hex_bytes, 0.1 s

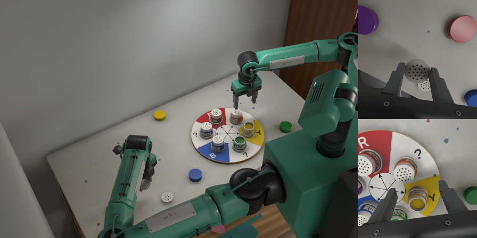R 206 1347 1345, -1 100 1, 93 1 37, 69. L -184 1381 988, 0 100 0, 61 0 79, 41. Base. Camera 1465, -3 73 68, 100 4 0

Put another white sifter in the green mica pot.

7788F67EB8008008005E479B9167B5800800800B8E800800800
